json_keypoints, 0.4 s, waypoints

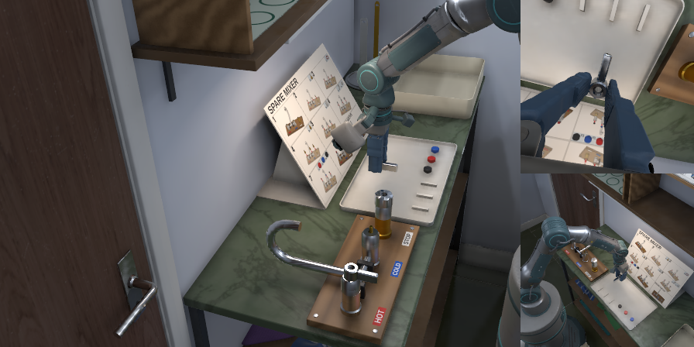R 544 91 89, 1 -1 -100, -50 86 -1, 27. Base. Camera -363 1015 924, 70 -45 -55, -58 -81 -8
{"arm": {"points": [542.9, 92.0, 208.6, 555.5, 70.9, 88.9, 531.9, 111.3, 88.4]}, "base": [0.0, 0.0, 0.000]}

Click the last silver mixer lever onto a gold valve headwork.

{"arm": {"points": [451.1, 200.6, 269.8, 456.1, 191.6, 149.8, 446.1, 208.9, 149.7]}, "base": [-0.1, 0.0, 0.000]}
